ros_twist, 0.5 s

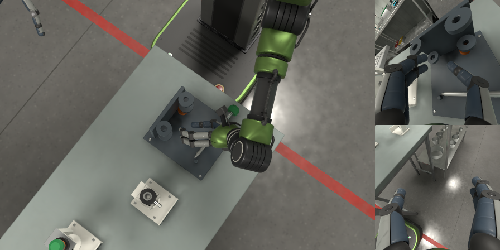R 547 -338 141, 70 36 -61, 47 -88 2, 126, tips 0 -75 146, 12 74 147, -12 74 147. L 484 217 93, 28 -80 -53, -77 14 -62, 37, tips 0 28 145, 12 -27 146, -12 -26 147. Base. Camera 690 358 1309, -17 -12 -98, -59 81 0

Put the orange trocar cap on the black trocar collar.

right_twist: {linear: {x: 0.000, y: 0.000, z: 0.000}, angular: {x: 0.00, y: 0.00, z: 0.00}}
right_gripper: {position: 0.126}
right_thumb: {thumb_x: 0.000, thumb_y: 0.000, thumb_z: 0.000}
right_index: {index_x: 0.000, index_y: 0.000, index_z: 0.000}
right_middle: {middle_x: 0.000, middle_y: 0.000, middle_z: 0.000}
left_twist: {linear: {x: -0.057, y: -0.020, z: -0.057}, angular: {x: -0.28, y: 0.53, z: 0.37}}
left_gripper: {position: 0.038}
left_thumb: {thumb_x: 0.000, thumb_y: 0.000, thumb_z: 0.000}
left_index: {index_x: 0.000, index_y: 0.000, index_z: 0.000}
left_middle: {middle_x: 0.000, middle_y: 0.000, middle_z: 0.000}
cmd_vel: {linear: {x: 0.000, y: 0.000}, angular: {z: 0.000}}
